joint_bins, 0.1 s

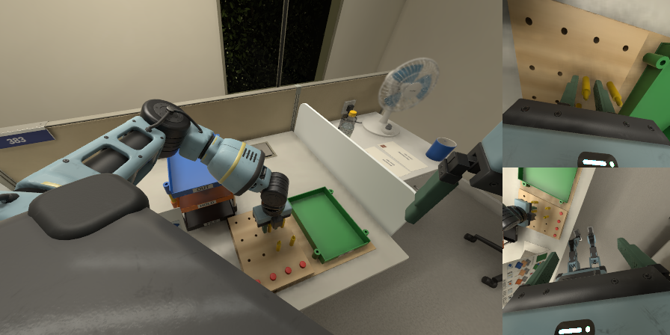R joints 113 29 -62 116 -69 115 -87, 347 -116 454, 0 0 -100, 0 -100 0, 110. L joints 100 30 -121 96 78 -58 -56, 446 168 48, 2 1 -100, 80 -61 1, 30. Torso joints 482. Base. Head 32 44. Camera 128 44 658, 61 38 -69, 53 -85 0

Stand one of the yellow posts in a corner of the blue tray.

128 128 128 128 128 128 128 255 128 128 128 128 128 128 128 0 128 128 128 128 128 128
